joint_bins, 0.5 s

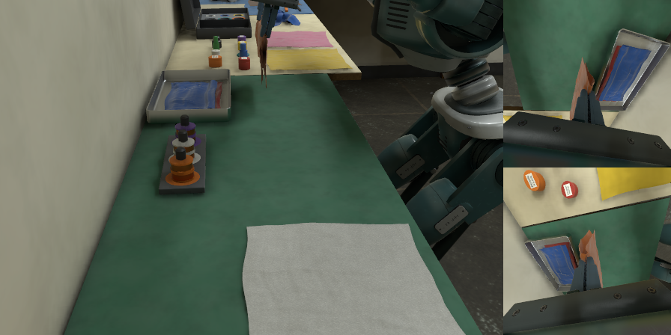R joints 88 77 -67 122 -81 92 -45, 393 -297 179, 20 18 -96, -98 -1 -21, 2. L joints 114 6 -95 98 -79 75 1, 395 -94 182, 21 -17 -96, 98 0 21, 2. Torso joints 266. Base. Camera 478 1162 449, -3 -89 -45, -100 4 -1

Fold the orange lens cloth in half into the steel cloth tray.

127 92 127 92 105 122 124 0 124 137 122 103 114 125 97 0 128 128 128 128
